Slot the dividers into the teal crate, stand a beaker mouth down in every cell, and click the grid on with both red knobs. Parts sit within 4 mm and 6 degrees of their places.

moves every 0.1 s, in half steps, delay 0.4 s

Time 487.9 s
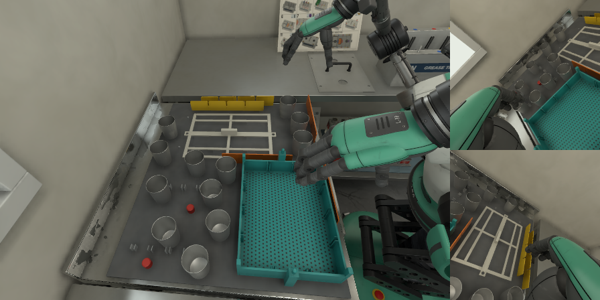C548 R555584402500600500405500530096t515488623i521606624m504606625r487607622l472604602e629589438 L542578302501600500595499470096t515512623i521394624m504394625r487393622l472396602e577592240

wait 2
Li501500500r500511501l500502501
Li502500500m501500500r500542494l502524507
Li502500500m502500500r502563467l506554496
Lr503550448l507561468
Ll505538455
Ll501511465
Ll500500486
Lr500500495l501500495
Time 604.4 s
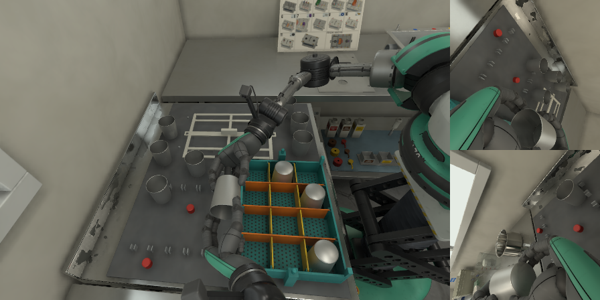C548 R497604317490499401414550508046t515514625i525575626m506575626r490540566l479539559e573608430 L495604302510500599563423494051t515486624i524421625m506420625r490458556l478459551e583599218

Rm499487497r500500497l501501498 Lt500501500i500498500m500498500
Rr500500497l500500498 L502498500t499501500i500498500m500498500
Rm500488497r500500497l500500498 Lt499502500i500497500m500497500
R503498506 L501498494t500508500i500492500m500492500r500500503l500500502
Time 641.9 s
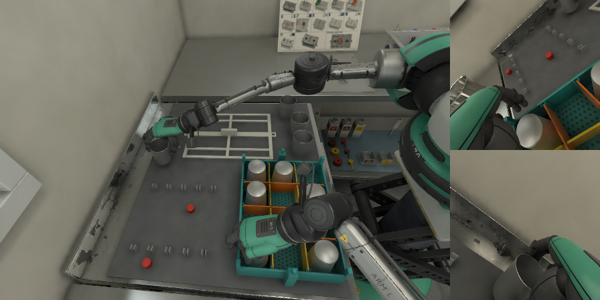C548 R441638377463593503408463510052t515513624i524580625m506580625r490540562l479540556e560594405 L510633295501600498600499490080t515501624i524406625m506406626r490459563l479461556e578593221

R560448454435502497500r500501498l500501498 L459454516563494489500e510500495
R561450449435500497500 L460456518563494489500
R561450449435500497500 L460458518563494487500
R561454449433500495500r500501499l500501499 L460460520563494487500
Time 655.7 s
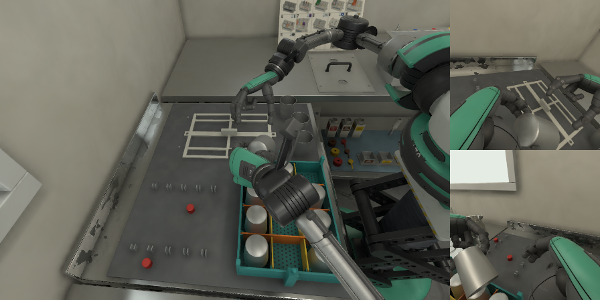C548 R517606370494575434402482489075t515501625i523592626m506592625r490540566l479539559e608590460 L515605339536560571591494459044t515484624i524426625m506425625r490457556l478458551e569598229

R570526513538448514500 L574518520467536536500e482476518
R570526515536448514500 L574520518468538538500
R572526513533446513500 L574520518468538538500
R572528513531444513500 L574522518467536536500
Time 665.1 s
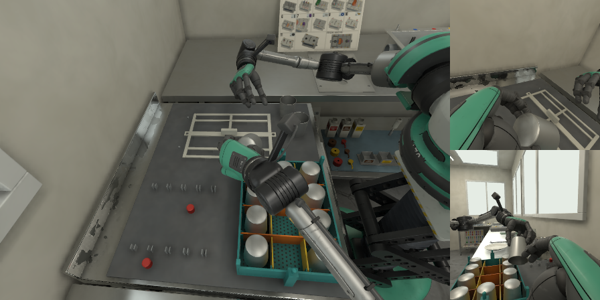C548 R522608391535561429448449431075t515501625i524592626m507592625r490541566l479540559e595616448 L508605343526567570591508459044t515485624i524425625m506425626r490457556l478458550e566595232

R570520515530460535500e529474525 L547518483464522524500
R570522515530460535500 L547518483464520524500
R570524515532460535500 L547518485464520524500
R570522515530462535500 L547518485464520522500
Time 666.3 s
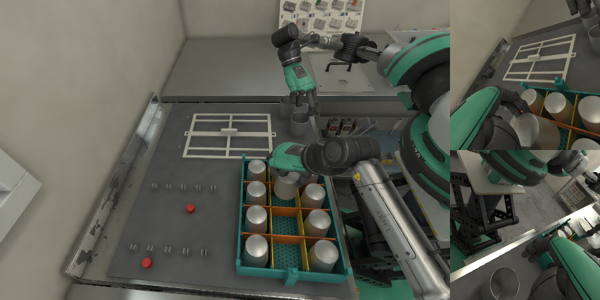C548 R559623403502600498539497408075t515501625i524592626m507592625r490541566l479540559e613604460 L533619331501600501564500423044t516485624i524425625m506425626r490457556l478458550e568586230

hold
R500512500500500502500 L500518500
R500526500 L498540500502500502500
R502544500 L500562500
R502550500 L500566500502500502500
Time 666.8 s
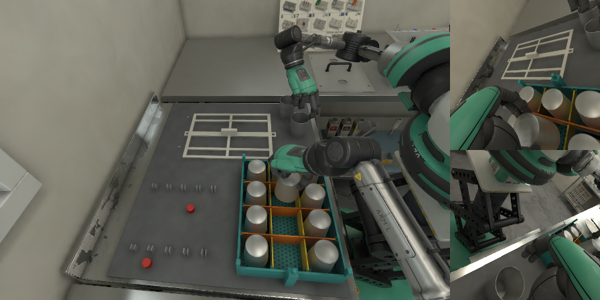C548 R560625403501600500541500409075t515501625i524592626m507592625r490541566l479540559e615604460 L533621330500600500563500422044t516485624i524425625m506425626r490457556l478458550e567586230

R500544500 L502554500
R500532500 L500534500500500502500
R500516500 L500514500
Lt500477495
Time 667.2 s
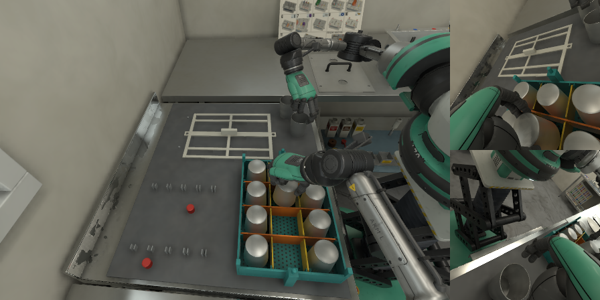C548 R560631403500600500541500409075t515501625i524592626m507592625r490541566l479540559e617604461 L533629331500600501563501422044t516485624i524425625m506425626r490457556l478458550e568589229

hold
hold
R500500500t500504500i500495500m500495500 L500500500t500489498i499506499m500506498
R500502500t500510500i500490500m500489500 Lt501500500i500500501m500501500
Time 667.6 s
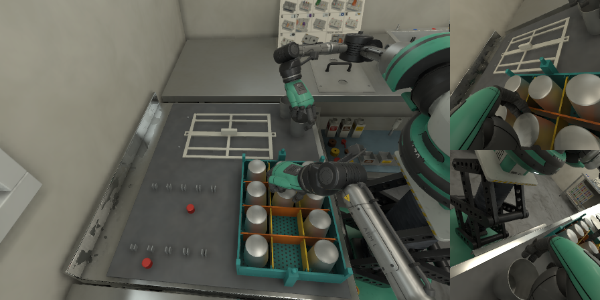C548 R560637403500600500541500409075t515501625i524592626m507592625r490541566l479540559e618605461 L533636331499600501563501422044t515485624i524425625m506425626r490457556l478458550e569592229

Rt500510500i500489500m500488500 Lt501501500i500499500m500499500
Rt500510500i500489500m500488500 L500500500t501501500i500498500m500498500
Rt500509500i500488500m500488500 Lt500501500i500498499m500498500
R500496500t500499500i499500500m500499500 L500498500t500502500i500497500m500497500
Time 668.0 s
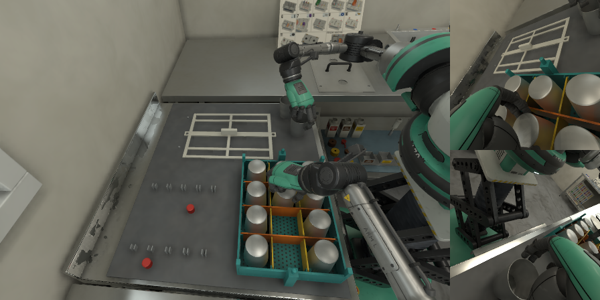C548 R560637403500600500541500409070t515504625i524589626m507589626r490541566l479540559e618605461 L533636331499600501563501422045t515486624i524425625m506425626r490457556l478458550e569592229

R500486500t500508499i499499499m500498498r500500499l500500499 L500488500t500507500i500492500m500491500r500502504l500501503
R498472498498502498500t501518498i499496499m499495498r500500497l500500497 L500474500502500500500t500511500i500487500m500487499r500501503
R487454495493508493500t501523496i499491498m499491497e479500494 L494460503508496497500t500512500i500486500m500486499r500502507l501502506
R475444491490514483500t501520497i499490499m500490498r500500497e461508488 L488452505517488492500t500507500r500501504l500501503
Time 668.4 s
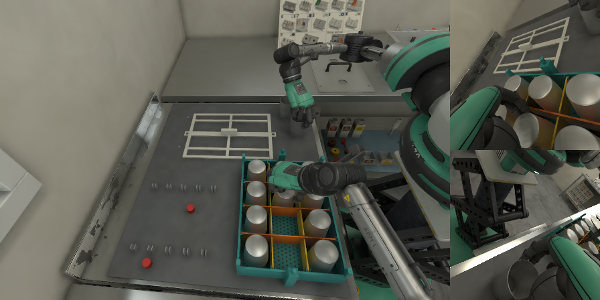C548 R560637403500600500541500409052t515510625i524578626m507577626r490541566l479540559e618605461 L533636331499600501563501422050t515487624i524423625m506422626r490457556l478458550e569593229

R456446484485524471500t501522496i499487498m500486497r500500497l501501498 L479450508529480487500m500496500r500500504l501502503
R442456480478530462500l501501498 L473458511538474482500r500500502l501501503
R431460477475536456500r500500497l501501498 L469462513544472479500r500500502
R429462477473538456500m500488497l500500498 L469464515548470479500r500500502
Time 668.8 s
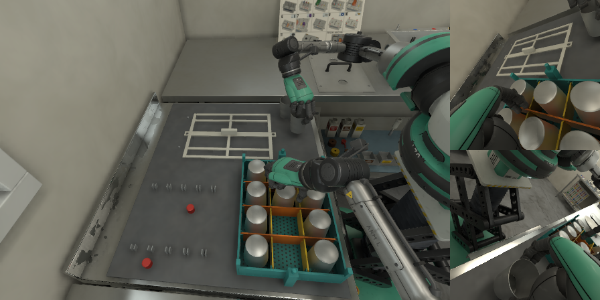C548 R558631403503600497538496407051t515513624i524579625m506579625r490540563l478540557e617605460 L532630331500600504565503424076t515499624i524408625m506408625r490459561l478460555e569591228

R431464475473538455500r500501497l500500498 L469464515548470479500r500500502l500500501e517508486
R431466477473538455500 L469466513548468479500r500501501e515506488
R431468477475538454500r500501498l500501498 L471466515548468479500
R431468477475540454500 L471468515548468479500
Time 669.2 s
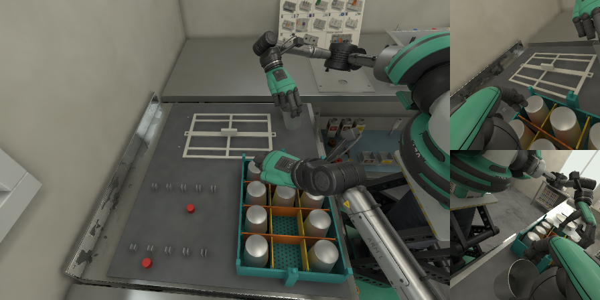C548 R547621398527594480514475404050t515512624i524578625m506578625r490540560l479541554e604609455 L527622335509595531578513439079t515501624i524406625m506406625r490459564l479461559e572592226

R433468477473540455500 L472466517548470479500
R435468476473540455500t501523496r500501499 L472468517548470479500
R437470476473540455500 L474470519548468479500
R437470474473540455500e497508494 L474468519548468479500
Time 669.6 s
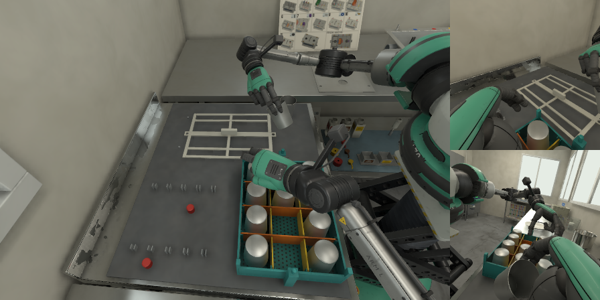C548 R534614392546576455478460411050t515512624i524578625m506578625r490541557l478541552e594612448 L521614339511577562591517463079t515501624i524406625m506406625r490460566l479461559e574594224

R437468476473540455500 L476468519548468479500
R437468474473540455500 L476468521548468477500
R439468474473540455500e507526491 L474470521548468477500
R443470472473540456500e509528493 L474468523548468479500
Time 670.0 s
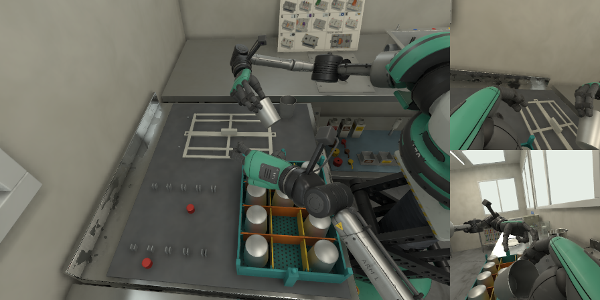C548 R521607386551549430443458429050t515512624i524578625m506578625r490542556l478542551e589615444 L515607343503552585599512489079t515501624i524406625m506406625r490460566l479461559e575598224

R451472471476536460500 L476472525544472481500
R461476470480530466500 L481476526537476484500e479558554
R475482472488520477500 L484484524525484489500e483540546
R488490477493512489500 L490490521514490495500e485524534
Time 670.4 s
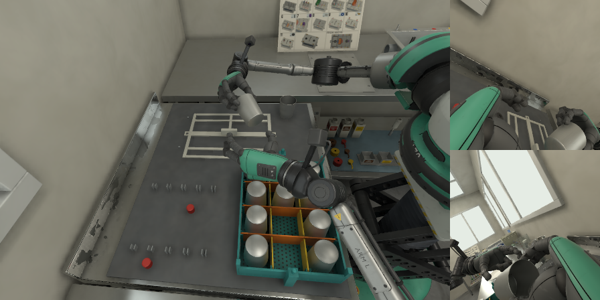C548 R508599380541519411416471455050t515512624i524578625m506578625r490542556l478542551e589617443 L509600348489522597599497512079t515501624i524406625m506406625r490460566l479461559e573609228

R499494488498506496500 L495496513
R502500496 L498500504502498500500
R502498500500502500500
L502500500
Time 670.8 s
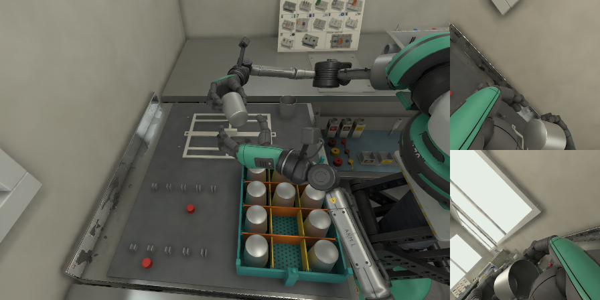C548 R501595375528502404405485472050t515512624i524578625m506578625r490542556l478542551e591620442 L505595352477503597596484523079t515501624i524406625m506406625r490460566l479461559e569620238

hold
hold
L498500516502504500500t500497500i500502500m500503500
L493500529502506500500t500491500i500508500m500509500
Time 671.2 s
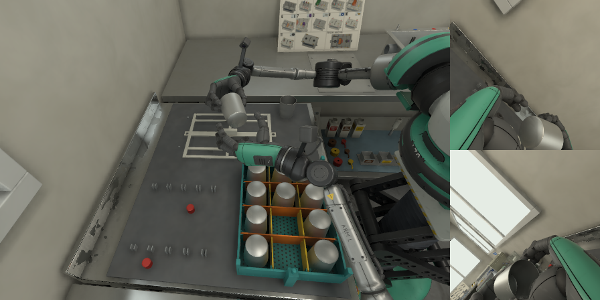C548 R500594373525500403404486476050t515512624i524578625m506578625r490542556l478542551e591620443 L504595354475501597595483525079t515501624i524406625m506406625r490460566l479461559e568622241

L493500529502504500500t500488500i500512500m500512500
L496500517t500488500i500512500m500512500
Lt500489500i500512500m500512500
Lt500490500i500512500m500512500
Lt500491500i500512500
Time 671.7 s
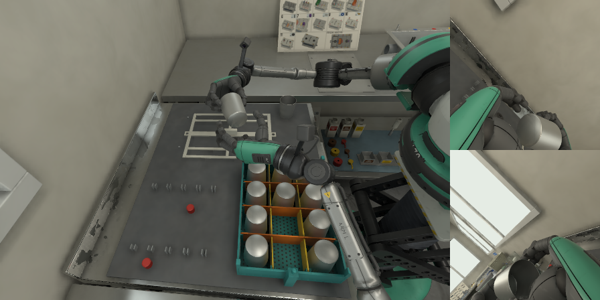C548 R500594373525500403404486476050t515512624i524578625m506578625r490542556l478542551e591620443 L504595357477500597596482523073t515497624i524409625m506409625r490460566l479461559e567623243

Lt500497499i499501499m500501499
Lt501488498i499503499m500503498r500500498l500499498
Rt500512499i499495500m500494499 L502498502t501480496i498507498m500507497r500500497l501500497
R500498500t500499500i500499500m500499500 L502496500t502480496i499510498m500510497r500500497l501499497
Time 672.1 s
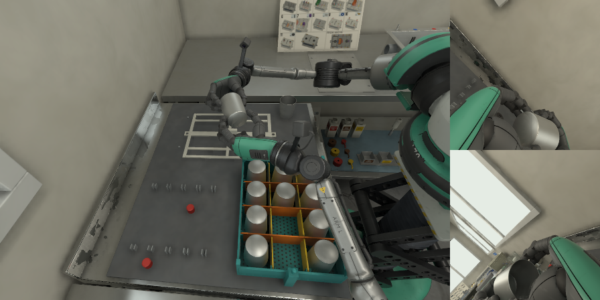C548 R500594373525500403404486475050t515512624i524578625m506578625r490542556l478542551e591620443 L503595359477499597596482522046t515485625i524424626m506423626r490460566l479461559e566623245

Ri500501500m500501500 Lt502479496i499513498m500512497r500500497l501499497
R500498500t500499500i500502500m500502500 Lt502479496m500512497r500500497
Rt500499500i500503500m500503500 Lr500500497l500500498
Rt500498500i500503500m500503500 Lt502478496r500500497l500500498
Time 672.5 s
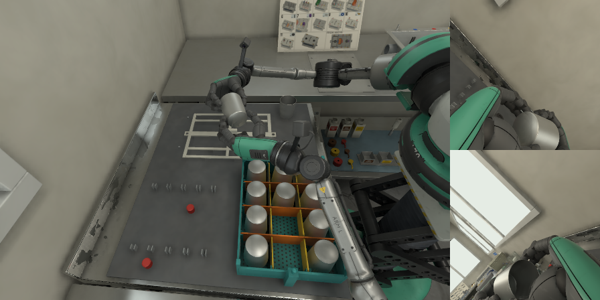C548 R500594373525500403404486476051t515512624i524578625m506578625r490542556l478542551e591620443 L503595359477499597596482522045t515483624i524424625m506423625r490460563l479461557e566623245

R499498506t500493500i500509500m500509500r500500503l500499501 L501498494
R498498516t500490500i500511500m500512500r500499504l501498505 L504498483r500499497l500499498
R498500524502498502500t500494500m500509500r500497505l500499504 L507500475498500502500
R505502526503496506500t500498500r500499505l500499503 L509502473492502503500
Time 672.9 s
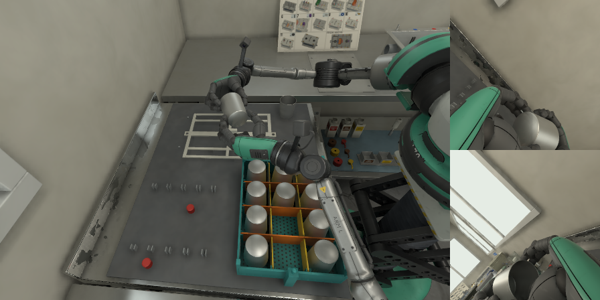C548 R500594373525500403404486476057t515509624i524580625m506580626r490542556l478542551e591620443 L503595359477499597596482523044t515484624i524425625m506424625r490460560l479460554e566623245

R515506531509490513500r500499504l500500502 L513504471481502506500r499499499l500499499e510462459
R530514541517482524500r500501503 L518508464465504510500
R544518552522476534500r500500502l500500502 L526512457451504511500
R554524553526472540500r500500502 L528516455441508514500m500511498r500498499
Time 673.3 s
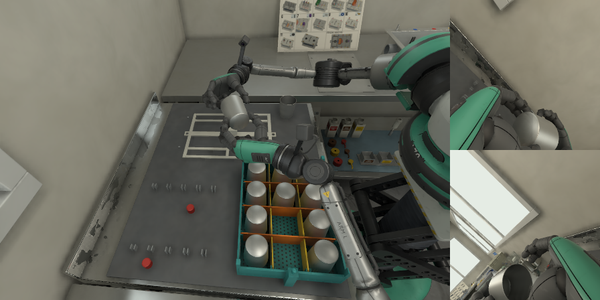C548 R500594377525501403404486475076t515500624i524591625m506592626r490540561l478540555e591620443 L504595355477500597596483523044t515484624i524425625m506424625r490459557l479459552e568623243

R558526554529470543500l500500502 L530514457439512514500
R560526554529468543500 L528516457439516514500
R562528554529468543500l501499501e508478517 L528516457439520512500
R564526554531468543500 L528518457439524512500
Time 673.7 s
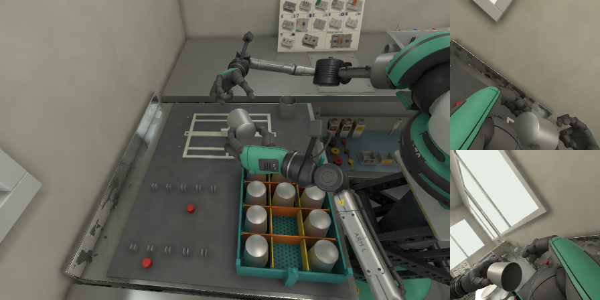C548 R506598385535517408412473461076t515501624i524592625m506592626r490540565l478540557e591619444 L508598348479524595597495523044t515484624i524425625m506424625r490458556l478458551e570613233

R564526554531468545500 L528518459441530512500
R564526552531468545500 L528520459443534512500
R564528552531468543500 L528520459447536511500
R566528552531468543500 L528522459449540511500
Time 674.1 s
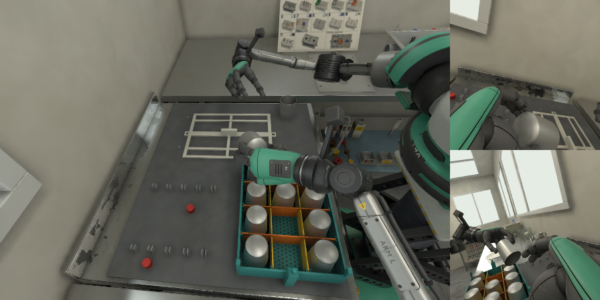C548 R519605397543546422433459438076t515501624i524592625m506592626r490540566l479539559e593616446 L514603338485560579599511510044t515484624i524425625m506424625r490457556l478458551e573601226

R566530552529468543500 L528522459449542509500
R566528552529468543500 L528522461451546509500
R568530551531468543500 L528522461455548509500e511486489
R568528551531468543500e572468535 L528524459459550510500e513486491
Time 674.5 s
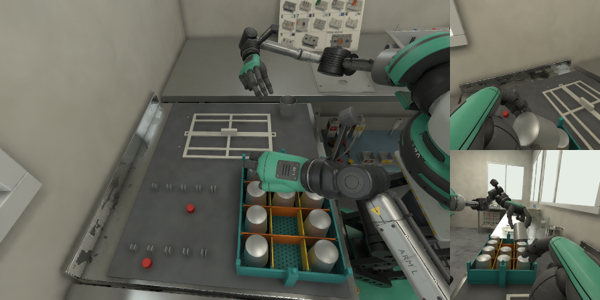C548 R531611408539573444461458418076t515501624i524592625m506592626r490540566l479539559e597612451 L520608329495584553597517481044t515484624i524425625m506424625r490457556l478458551e577595222

R565532548528470541500 L528526459463548508500t503477496
R559532544524474536500 L527528465467546507500
R546534534519480528500 L519528474472536505500
R528528521512486517500 L512526483482524504500
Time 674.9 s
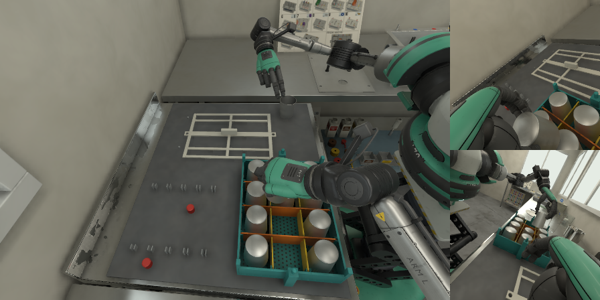C548 R544618420523592468492468405076t515501624i524592625m506592626r490540566l479539559e607609456 L526613320502597524584511447044t515484624i524425625m506424625r490457556l478458551e579592220

R513518511507492507500 L507518491490512501500
L502510496
hold
hold
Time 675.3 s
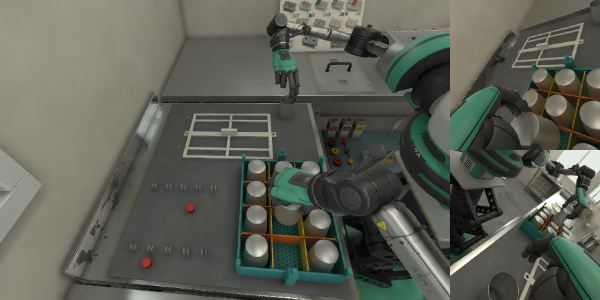C548 R553625429504599485513484402076t515501624i524592625m506592626r490540566l479539559e623600462 L531619313501600502565501424044t516484625i524425626m506425625r490457556l478458551e581591219

hold
R502512500498500502500 L502516500500500502500
R502528500 L500538500500500504500
R502544500 L500560500500500504500
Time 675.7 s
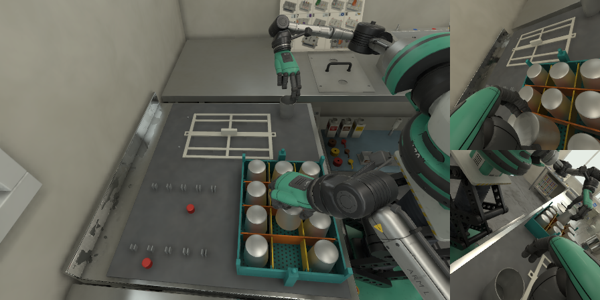C548 R554626430503599486516486402076t515501624i524592625m506592626r490540566l479539559e626598463 L531621312501600499563499422044t516484625i524425626m506425625r490457556l478458551e581591219

R500552500 L500566500
R500546500 L502556500
R502532500 L500534500
R500516500 L500514500
hold
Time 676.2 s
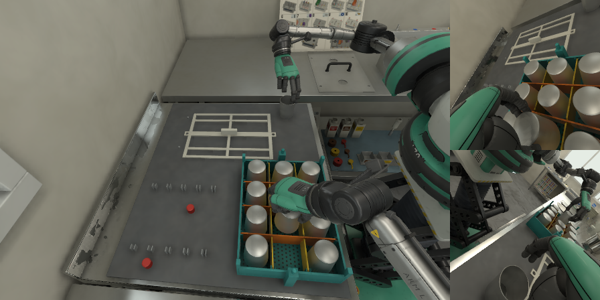C548 R554631430502599486516485402076t515501624i524592625m506592626r490540566l479539559e627597463 L531627312499600499563500422044t516484625i524425626m506425625r490457556l478458551e582593218

R500500500
hold
hold
R500500500t500506500i500494500m500495500 L500500500t500489498i499506499m500505498
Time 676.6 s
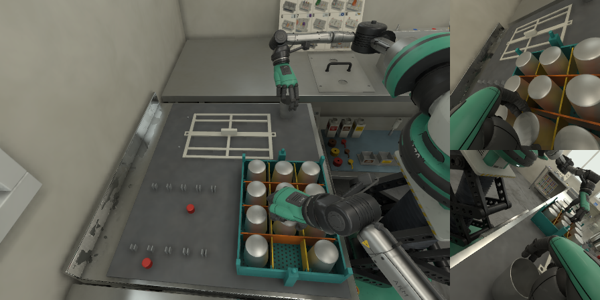C548 R555638429502599486516485402076t515501624i524592625m506592626r490540566l479539559e628598463 L531636312499600499563500422044t516484625i524425626m506425625r490457556l478458551e584595217

Rt500511500i500489500m500489500 Lt500499500i500501500m500501500
Rt500512500i500488500m500488500 Lt500501500i500499500m500499500
R500500500t500511500i500488500m500488500 Lt500501500i500498500m500498500
Rt500510500i500488500m500488500 Lt500501500i500498500m500498500
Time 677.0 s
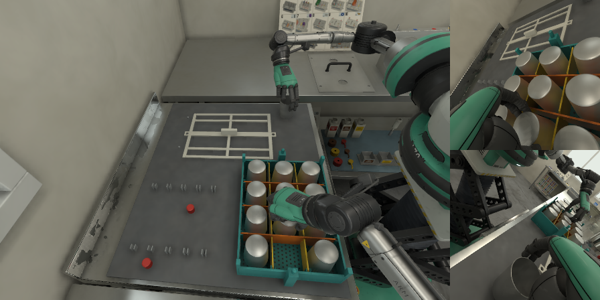C548 R555639429502599486516485402076t515501624i524592625m506592626r490540566l479539559e628598463 L531636312499600499563500422044t516484625i524425626m506425625r490457556l478458551e584595217

R500498500t500503500i499499500m500499499 Lt500502500i500497500m500497500
R500488500t501512499i499497499m500497498r500500498l500501498 L500488500t500507500i500492500m500492500r500502504l500501503
R498474498498502498500t502521497i498494499m500494497r500500497 L500476502502498500500t499512500i500487500m500487500r500501503
R489454491495506492500t502522497i499491499m500491498l501500497 L497460506506490499500t499512500i499486500m500486500r500502507l501502506
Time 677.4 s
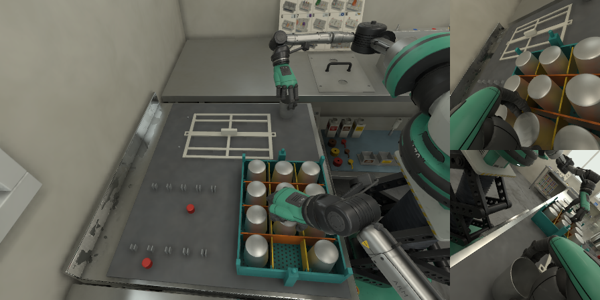C548 R554639429502599486516485402052t515511625i524578626m506579626r490540566l479539559e628598463 L531636312499600499563500422048t516486625i524423626m506422626r490457556l478458551e584595217

R478444482490512485500t502523496i499487498m500488497r500500497l501501498 L491452513514480499500r500500504l500501503
R461444468481520476500r500500497l501501498 L482450522522468498500r500500504l500500503
R447452457474526466500l500500498 L477456531530458495500r500500502l500500502e490492505
R438460448472528461500t501523496r500500497l500500498 L473460535536452494500r500500502
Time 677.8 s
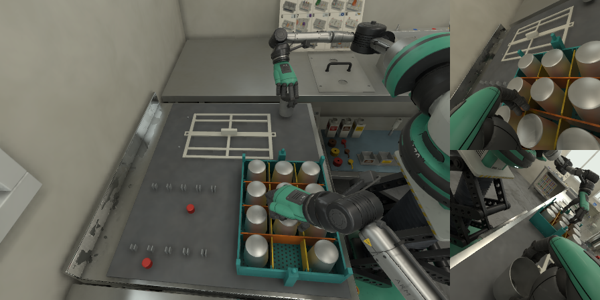C548 R554635429503599485515484402051t515513624i524579625m506579625r490540564l479540557e628598463 L531633312499600500564501423068t515495625i524412626m506412626r490458559l478459554e583595217

R438462446472530459500 L474462537540450494500
R438464444470530459500m500489498r500500497l500500498 L476464537542452494500r500501501l501500501
R438464446470532459500 L476464537546454493500r500501501
R438466446470532459500r499501498l500501498e460514478 L476466537549458491500
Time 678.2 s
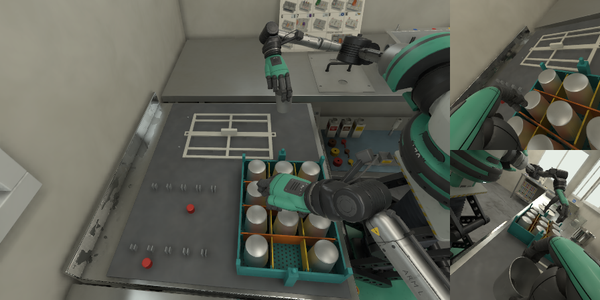C548 R546625422518594470497470405050t515513624i524578625m506579625r491540561l479540555e617607460 L527623317499599516580510441080t515501625i523406626m506405626r490459564l478460558e582594218

R440466446470532459500e470512481 L476468537551460491500r500500501l500501501
R440466446470532459500 L476466537553464490500r500500501
R440466446470534459500r500502499l500501499 L476466537555466490500
R442468446469534457500 L474468537557470490500e486524516
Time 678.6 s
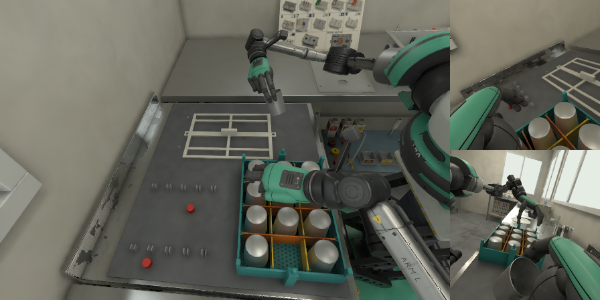C548 R534617410535578447467457416050t515513624i524578625m507579625r491540558l479540552e603613453 L521616326493590543595519475080t515501625i523406626m506405626r490459565l479460559e579595220

R442468446469532457500 L474470537559474490500
R442468446470532459500 L474470537559478488500
R444468445470534459500 L476472539561482486500
R446468443470534459500 L474468541563486485500
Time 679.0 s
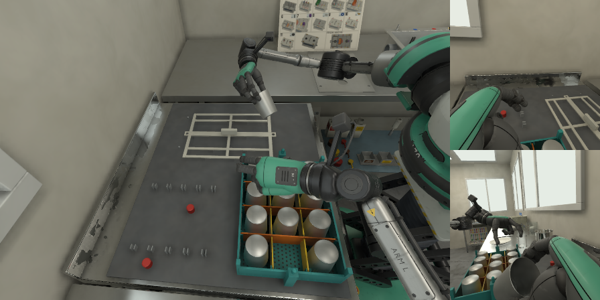C548 R522609398540553425438456435050t515513624i524578625m507579625r490542556l478542551e597616449 L516609334485570570599516506080t515501625i523406626m506405626r490460566l478461560e576599223

R448468445470534459500 L474470541561490486500
R454470444472530463500e502506500 L476474541555494486500e482554542
R462474448477526470500 L478480540547496489500e483550546
R478484458486518479500 L483486534533496493500e486538540
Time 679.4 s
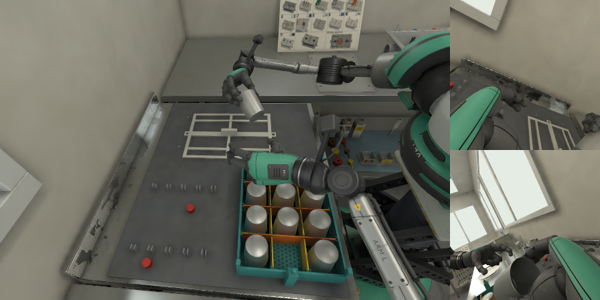C548 R511601386534525409415467459050t514513624i524578625m507579625r490542556l478542551e595619446 L510602343477538590597502524080t515501625i523406626m506405626r490460566l479461560e573606228

R491490471493510489500 L491490525518498496500e491526531
R499496486 L497494512508498499500e496512517
R501498494498502500500 Le499506506
hold
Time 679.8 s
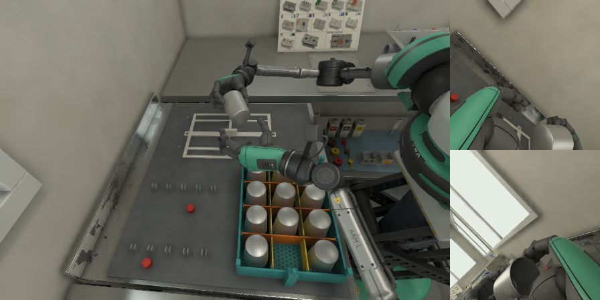C548 R501595375520501402403484480050t514513624i524578625m507579625r490542556l478542551e595621445 L505596351475506597595484525080t515501625i523406626m506405626r490460566l479461560e569617236

Rt503523496
hold
L501500508502500500500t500495500i500504500m500505500
L500502522506500501500t500490500i500510500m500511500
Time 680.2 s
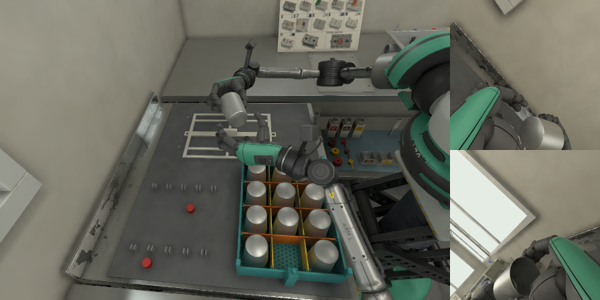C548 R500594372517498401402487483050t514513624i524578625m507579625r490542556l478542551e595621445 L504595354474501597595482526080t515501625i523406626m506405626r490460566l479461560e568620240

L497504528508498503500t500489500i500511500m500512500e498540538
L496502522t500490500i500510500m500512500e502538536
L497500512t500490500i500511500m500512500e502524522
Lt500490500i500511500m500513500
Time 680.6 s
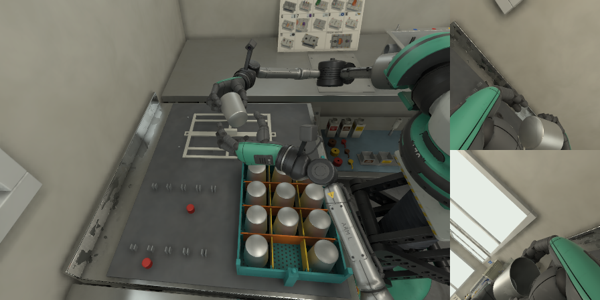C548 R501594372517498401402486484050t515513624i524578625m507579625r490542556l478542551e595621445 L504595355474500597595482526075t515498625i523408626m506408626r490460566l479461560e568621241

Lt500491500i500512500
Lt500498499i500501499m500502498
Lt500489498i499504498m500505497r500500498l501499498
Rt501518498i499491499m500492499 Lt501480496i499507498m500509496r500500497
